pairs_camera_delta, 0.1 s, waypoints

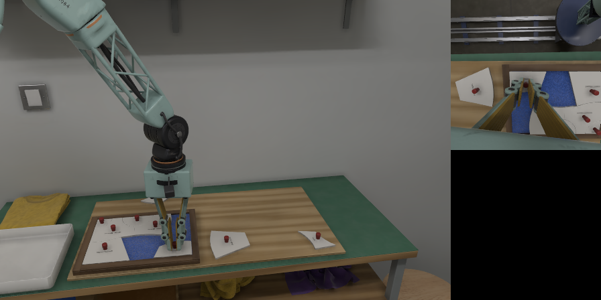R -146 260 1030, 1 92 38, -100 0 1, 13. Base. Camera 691, -1 -92 -39

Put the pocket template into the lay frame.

position x=+0 y=+1 z=+0 rotation rx=+0.0 ry=+0.0 rz=-0.1 grip=+17 | base forward=+0 left=+0 turn_left=+0.0
